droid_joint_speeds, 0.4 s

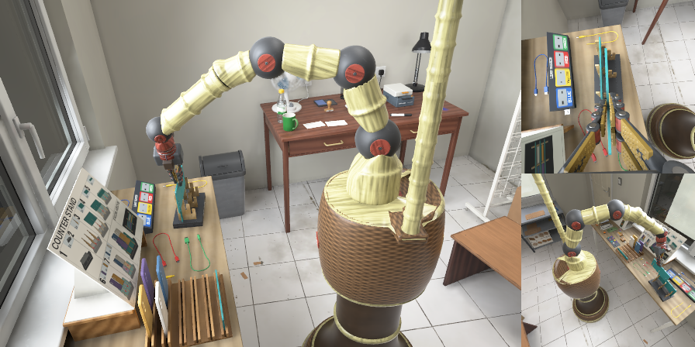R joints 7 21 50 55 -31 52 -83, 707 -191 157, 4 -42 -91, -100 -10 0, 4. Torso joints 301. Base. Camera 325 1002 871, 5 -86 -51, -100 -3 -6

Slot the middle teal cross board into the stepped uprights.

[0.12, 0.06, -0.04, -0.04, 0.00, -0.04, -0.11, 1.00, 0.000, 0.000, 0.000, 0.000]
